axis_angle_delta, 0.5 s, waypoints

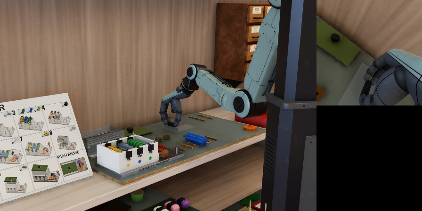R 635 230 61, -1 0 -100, 83 56 -1, 34, tips 20 30 148, 31 82 150, 8 83 150, -13 52 67. Base. Camera -1117 628 579, 95 -18 -24, -19 -98 1

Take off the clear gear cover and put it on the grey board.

position: -0.1 0.2 -2.2; rotation: 0.08 -0.98 -0.19 0.5; gripper: 3.6; thumb: 0.0 -0.1 0.0; index: 0.0 0.1 0.0; middle: 0.0 0.1 0.0; ring: 0.0 0.0 0.0
base: 0.0 0.0 0.0
